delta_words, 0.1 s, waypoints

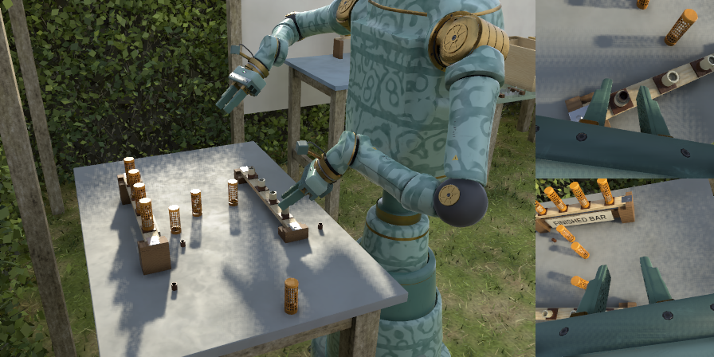R -121 439 1369, -65 65 -40, -52 2 86, 38. L 42 587 1089, -70 69 15, 20 -1 98, 32. Base. Camera 661, 0 44 90, 100 0 0

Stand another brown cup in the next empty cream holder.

R right 0 cw 1 L up 15 tipaway 0 B500499500
